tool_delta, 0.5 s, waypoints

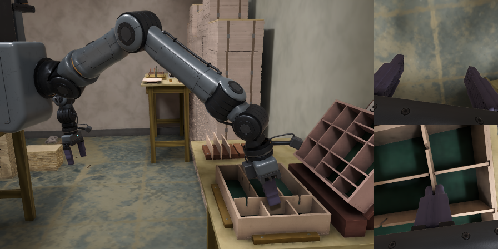R 211 387 722, 31 95 3, 7 0 -100, 3. L -523 544 1429, 14 99 -3, -23 1 -97, 94. Base. Camera 1291, 0 26 97, 100 1 0

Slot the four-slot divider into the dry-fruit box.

R496500513500500500497 L500500500 B500500500
